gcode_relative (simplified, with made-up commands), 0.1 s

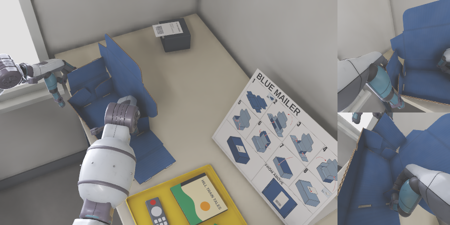R 722 36 35, 27 -5 -96, 50 86 10, 0, tips 23 40 132, 29 58 133, 9 57 78. L 602 261 100, 32 -26 -91, -86 -48 -16, 74, tips 21 6 153, 22 -123 155, 8 -54 93. Base. Camera 300 -715 1141, 38 50 -77, 80 -61 0

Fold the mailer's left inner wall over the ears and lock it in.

T2 G91 G1 X5.7 Y-2.7 Z-3.4 A0.4 B-1.5 C-1.6 S74.1
